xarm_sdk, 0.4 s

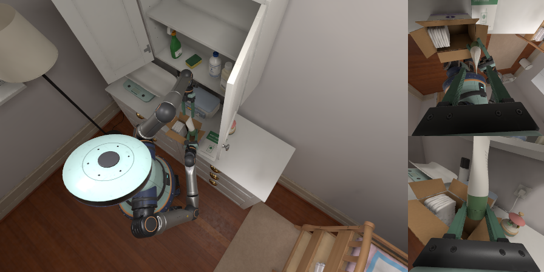R 322 297 1068, 18 96 -23, 97 -15 17, 38. L 308 335 1220, -8 -49 -87, 81 -54 23, 50. Camera 318 -284 2202, 6 43 -90, 99 -15 -1
right.set_servo_cartesian([321.8, 297.0, 1067.6, 144.0, -73.3, 116.3])
right.set_gripper_position(403)
left.set_servo_cartesian([308.3, 334.6, 1220.1, 165.2, 25.8, 49.7])
left.set_gripper_position(527)

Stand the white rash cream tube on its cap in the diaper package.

right.set_servo_cartesian([321.7, 296.9, 1068.0, 143.9, -73.3, 116.3])
right.set_gripper_position(354)
left.set_servo_cartesian([303.9, 316.8, 1188.6, 165.2, 25.7, 49.7])
